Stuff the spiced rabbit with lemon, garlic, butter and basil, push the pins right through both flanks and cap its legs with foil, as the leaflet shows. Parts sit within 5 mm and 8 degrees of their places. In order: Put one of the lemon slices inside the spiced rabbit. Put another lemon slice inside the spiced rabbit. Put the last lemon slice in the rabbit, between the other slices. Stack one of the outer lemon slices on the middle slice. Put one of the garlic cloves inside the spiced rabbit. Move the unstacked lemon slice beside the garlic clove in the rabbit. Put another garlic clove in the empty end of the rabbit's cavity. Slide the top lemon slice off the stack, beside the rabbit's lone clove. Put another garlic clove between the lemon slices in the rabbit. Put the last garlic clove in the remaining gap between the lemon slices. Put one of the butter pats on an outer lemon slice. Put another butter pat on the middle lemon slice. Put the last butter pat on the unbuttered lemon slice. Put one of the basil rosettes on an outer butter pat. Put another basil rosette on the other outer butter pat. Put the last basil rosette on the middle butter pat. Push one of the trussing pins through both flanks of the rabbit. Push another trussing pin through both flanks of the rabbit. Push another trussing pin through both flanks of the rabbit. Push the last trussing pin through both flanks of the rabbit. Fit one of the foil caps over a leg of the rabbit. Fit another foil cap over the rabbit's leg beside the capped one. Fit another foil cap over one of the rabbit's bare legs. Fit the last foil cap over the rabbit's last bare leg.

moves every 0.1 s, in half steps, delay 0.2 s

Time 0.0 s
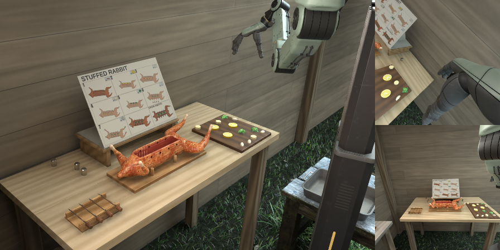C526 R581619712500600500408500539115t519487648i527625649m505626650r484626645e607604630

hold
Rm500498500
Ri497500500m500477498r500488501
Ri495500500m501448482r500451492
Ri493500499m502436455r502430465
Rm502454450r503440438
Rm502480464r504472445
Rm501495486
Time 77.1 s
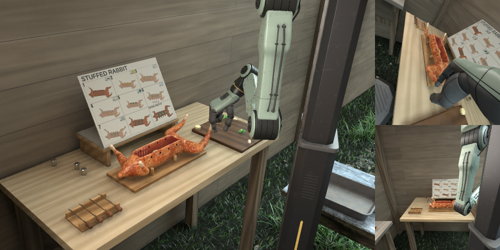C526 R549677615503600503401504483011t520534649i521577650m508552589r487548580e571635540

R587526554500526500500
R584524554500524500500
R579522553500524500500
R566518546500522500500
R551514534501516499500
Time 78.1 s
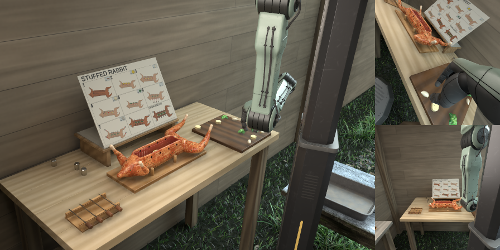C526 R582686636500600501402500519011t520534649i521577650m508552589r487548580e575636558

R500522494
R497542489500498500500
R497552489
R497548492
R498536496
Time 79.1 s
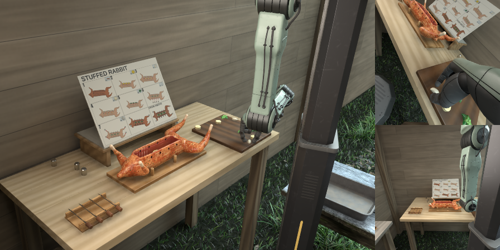C526 R581699634500600502402500518011t520534649i521577650m508552589r487548580e574636556

Rt500503500i500499500
Rt500506499i500496500
hold
Rt499505500i500495500
Rt500503500i501494500
Rt500503501i501494500
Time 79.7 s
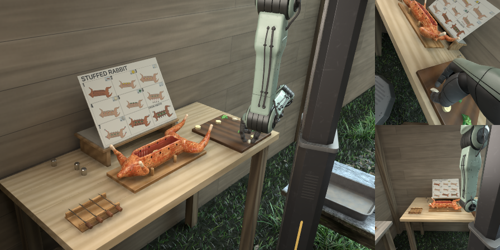C526 R581699633500600502402500518005t520540648i521576650m508552589r487548580e574636556

Rt500504500i501492499
Rt500504500i501491499
Rt500502499i501495499
Rt500503499i501494498m500500498r500500498
Rm500500497r500500497
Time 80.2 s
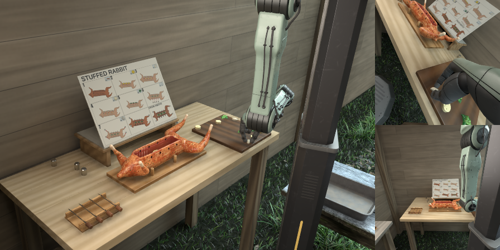C526 R581699634500600502402500518000t519543649i521572652m508552589r487548580e574636556

Ri501495498m500500497
Rm500500497r500501498
hold
hold
R503498500
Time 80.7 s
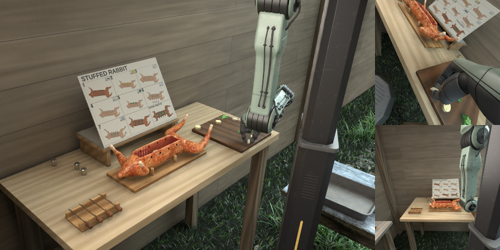C526 R581699634500600502402500518001t519543649i521572651m508552586r487549577e574636556

R501492501499502499500
R500490503500510500500
R497490503500518500500
R493492504500526500500
R490492507501532499500
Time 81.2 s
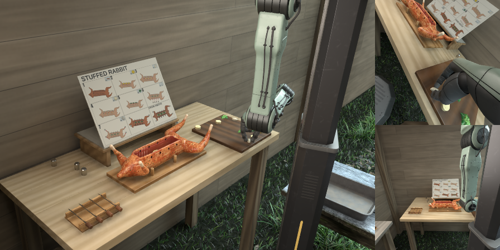C526 R581697634500600501403500523001t519542649i522571650m508552585r487549576e573636554

R485492513501536499500
R481494518500536500500
R478498520500536500500
R475498523500536500500
R473498526503536500500
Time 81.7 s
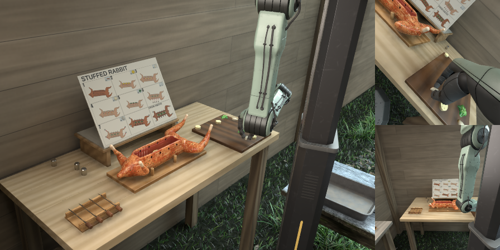C526 R577695638502600501415501553001t519542649i522571650m508552585r487549576e570635547

R471500528503536500500
R468500528501536501500
R468500531501536501500
R468500531503536500500
R467500529503536500500
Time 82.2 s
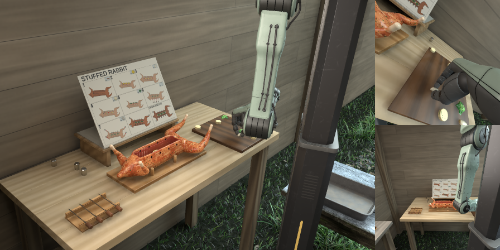C526 R569695645502600500438501579001t519542649i522571650m508552585r487549576e570635541

R468500528501538499500
R468498528501538499500
R468498531501536501500
R467498532501536501500
R468498531503536500500
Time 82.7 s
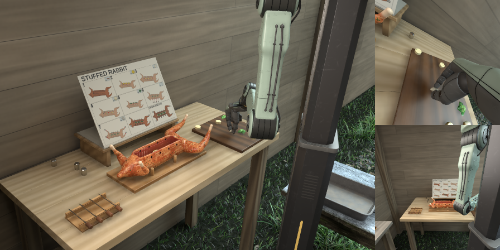C526 R561695653502600499470501595001t519542649i522571650m508552585r487549576e573635541

R468496531501536499500
R468494531500536500500
R468496528501536501500
R470496529501536501500
R471496528500536500500
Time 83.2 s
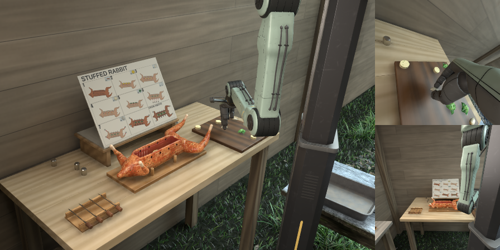C526 R552694662502600499504501600001t519542649i522571650m508552585r487549576e574636549

R473496526500536500500
R474498525500536500500
R478500520500536500500
R481502518500536500500
R486506515500536500500
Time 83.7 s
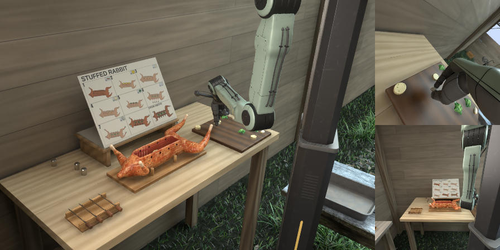C526 R545694669501600499538500592001t519542649i522571650m508552585r487549576e569635562

R490508510500534500500
R493512504499526499500
R497514503499518499500
R499518501
R500518500t501503499i500497499r500500499
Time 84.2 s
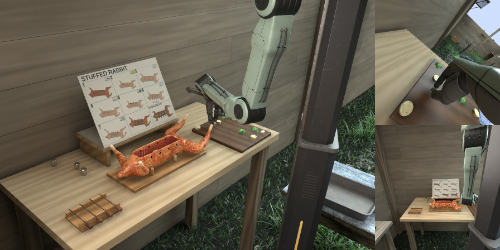C526 R541696672501600499564500577001t519542649i522571650m508552585r487549576e564634571

R501512499500500500500t500501500i500499500r500500499
Rt500499500i500501500r500500501
Rr500500501
Rt500499500i500502500
Rt500499500
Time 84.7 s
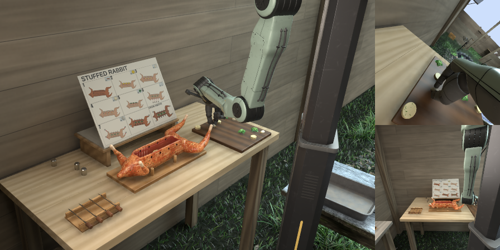C526 R542699672501600499566500575002t519541649i522572650m508552585r487549576e564634571

Rt500497500i499504500
Rt500492500i499508500m500500501r500500501
Rt500492499i498509500m500500503r500499502
Rt501493499r500499502
Ri499505500m500500503r500499502
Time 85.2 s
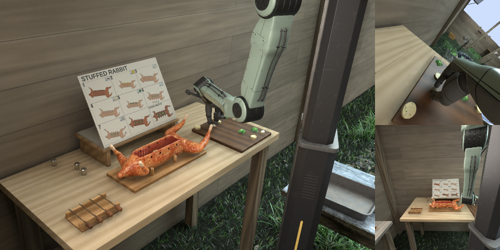C526 R542699672501600499566500575008t519537649i521576650m508552585r487549577e564634571

Rt500501500
Rr500500501
Rt500503501i500501501
hold
Rt500501500
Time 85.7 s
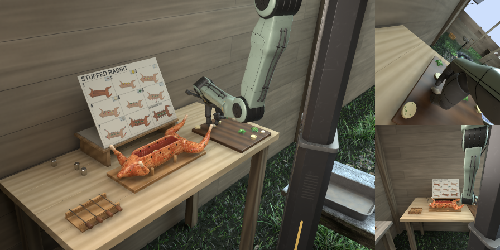C526 R542699672501600499566500575014t519534648i520581650m508552589r487548579e564634571

R499500501i500499500
R497494503t500502499i500497499
R495484506501500501500t500503499m500500498r500500498
R493478507503500503500m500500497r500501497
R495480506501496501500t500501500i500499500m500500497
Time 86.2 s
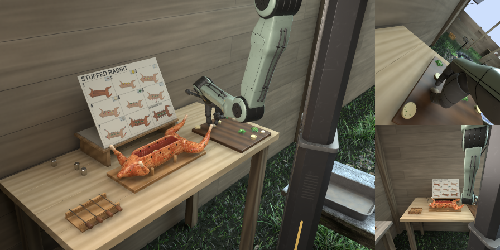C526 R541697673501600499566500575010t520536648i521578650m508552589r487548579e563634571

R497490503500472500500t500497501i500502501m500500502r500500502
R500498500500448500500t500499500i500500501m500500502r500499501
R501500499501438501500t500498500m499500503r500499503
R501498499501440501500t500499500i500499500r500500501
R501498499501446501500m500500501
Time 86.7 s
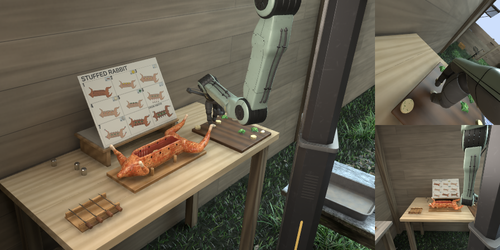C526 R540695673501600500538500592010t520536648i521578650m508552589r487548579e567635565

R500500500501448501500
R500502500501450501500
R501500501501450501500
R501498501500450500500
R500500500500450500500
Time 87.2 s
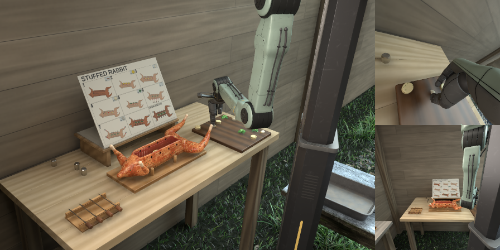C526 R540695673500600500489500599011t519535648i521578650m508552589r487548580e571635561

R500500500499452501500
R501500501499450501500
R501500501500448500500
R501500499500446500500
R501500499499446501500
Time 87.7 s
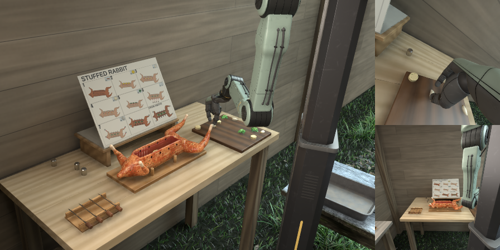C526 R540695673501600500443500582011t519535648i521578650m508552589r487548580e571635566

R500500500499440501500
R500500500500434500500
R501500501499430499500
R500500500497424500500
R500500500497418500500
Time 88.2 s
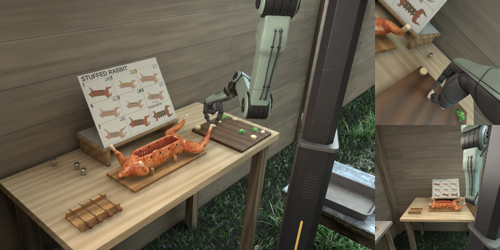C526 R540695673500600501407500536011t520535648i521578650m508552589r487548580e572632581

R500500500499414499500
R500500500499412499500
R500500500497410497500
R500498500497410497500
R500498500497418497500
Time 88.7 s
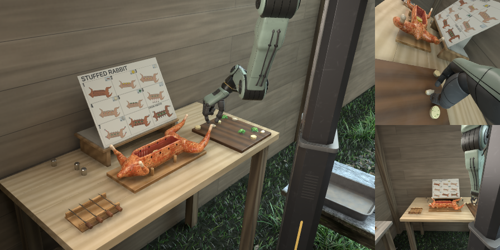C526 R540695674500600501410500456011t519535648i521578650m508552589r487548580e570621607

R500498497499450499500
R500498497499482499500
hold
R501498499499500499500
R500500500
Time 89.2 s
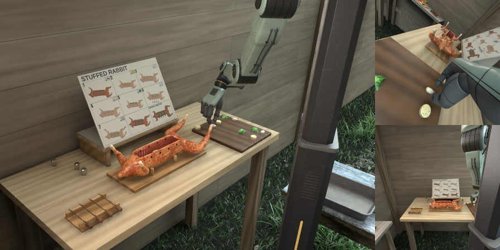C526 R540695673499600501434500425011t519535648i521578650m508552589r487548580e566613618

hold
hold
R503510497500496500500
R507518493500494503500
R507520493499494504500
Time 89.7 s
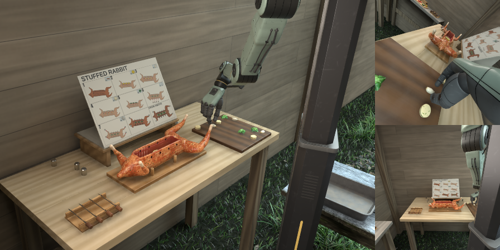C526 R540696673500600500435500424011t519535648i521578650m508552589r487548580e566612619

R505518494500494503500
R503512500
R501504499500498500500
Rt500502501i500496500
Rt500504501i501494500
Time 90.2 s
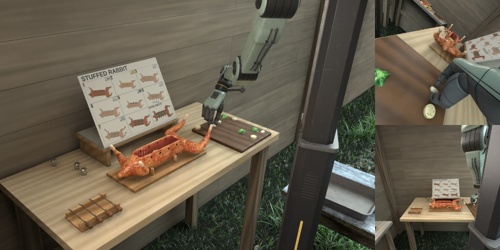C526 R541699672497600500438498421011t520535648i521578650m508552589r487548580e566610621

Rt500504500
Rt500506500i501494500
Rt499507500i500495500
Rt500506500i500494500
Rt500503499i500498500
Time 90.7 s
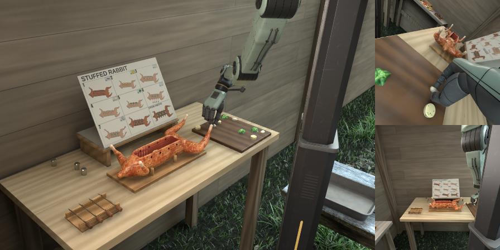C526 R542699673498600500439499421003t520539650i522570651m508552589r487548580e566610621

Rt500505498i500497499m500500499r500500499
Rm500500497r500500497
hold
Rm500500497r500500497
hold
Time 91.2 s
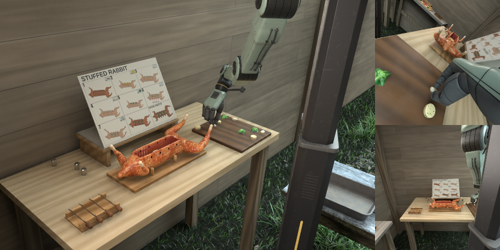C526 R542699673498600500439499421002t519540649i521569651m508552587r487548577e566611621

hold
R498496496
R497486494499500501500
R491470489500504506500
R485460478500508508500
R478464462502510510500
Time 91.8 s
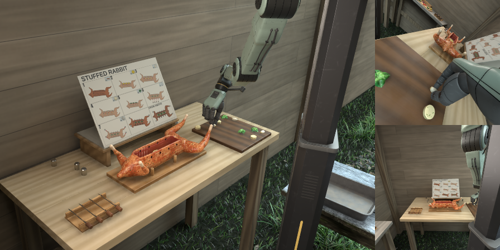C526 R541697672497600500438498421002t519540649i521569651m508552586r487548576e566614617

R469470454502514513500
R464476447502514513500
R457474440502514510500
R450472431500514506500
R444472422499514501500
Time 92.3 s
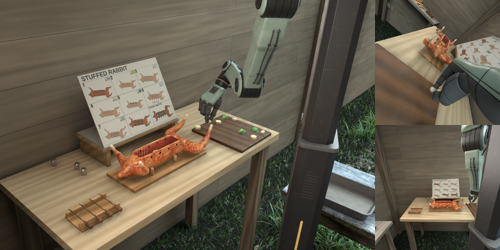C526 R533687661487599503430493429002t519540649i521569651m508552585r487548576e568626597

R439472416499510501500
R437472413
R437474413
R439476413497496500500
R439478413499492501500
